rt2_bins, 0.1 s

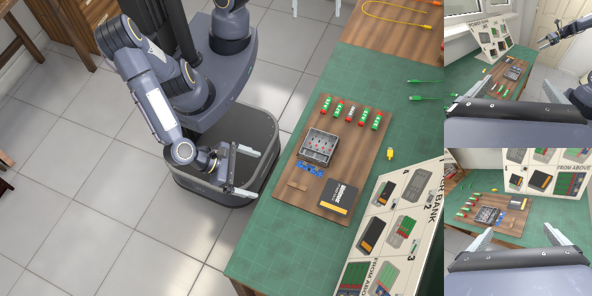R 431 -390 178, 72 33 -61, 37 -93 -7, 110. L 407 100 302, 33 -85 -42, -92 -38 3, 110. Base. Camera 750 -835 1270, -34 38 -86, 87 46 -15

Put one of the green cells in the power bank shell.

0 142 147 118 123 128 132 0 128 128 128 128 128 128 0 128 128 128
